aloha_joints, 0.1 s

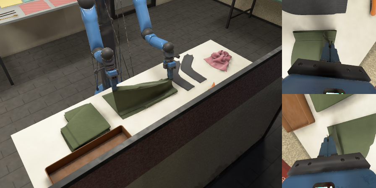R joints 15 20 108 0 -106 -95, 578 -350 211, 36 -9 -93, -92 16 -37, 5. L joints -12 26 81 1 -89 -87, 644 89 117, 30 -8 -95, 94 -15 31, 6. Torso joints 715. Base. Camera 1583 -913 1246, -57 44 -69, 62 79 0
[-0.214, 0.460, 1.414, 0.017, -1.560, -1.522, 0.07, 0.265, 0.353, 1.885, 0.004, -1.856, -1.658, 0.05, 0.715, 0.000, 0.000, 0.000]

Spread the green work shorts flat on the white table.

[-0.216, 0.451, 1.424, 0.013, -1.556, -1.516, 0.07, 0.268, 0.341, 1.896, 0.008, -1.849, -1.663, 0.05, 0.715, 0.000, 0.000, 0.000]
